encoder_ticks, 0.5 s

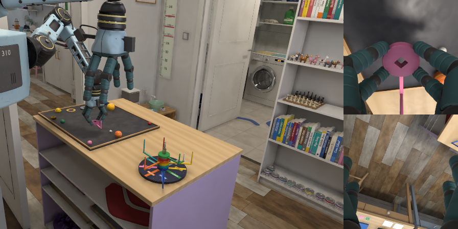R joints 128 4 -124 43 -44 100 121, 563 -92 1218, 0 0 -100, 0 100 0, 112, tips 19 -66 131, 19 66 131, -19 66 131, -19 -66 131. L joints 43 126 -94 134 -101 41 66, 172 462 860, 0 0 -100, 59 81 0, 27, tips 19 22 130, 19 -21 130, -19 -23 131, -19 23 130. Torso joints 724. Base. Camera 867 -644 1400, -25 90 -35, 95 30 9
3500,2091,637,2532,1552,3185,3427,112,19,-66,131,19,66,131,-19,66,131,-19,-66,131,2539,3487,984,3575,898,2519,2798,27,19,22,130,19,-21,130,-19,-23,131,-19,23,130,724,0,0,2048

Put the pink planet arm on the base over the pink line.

3498,2089,636,2527,1552,3186,3425,112,19,-66,131,19,66,131,-19,66,131,-19,-66,131,2541,3429,1062,3571,909,2586,2731,12,19,12,127,19,-5,125,-19,-5,125,-19,6,125,724,0,0,2048
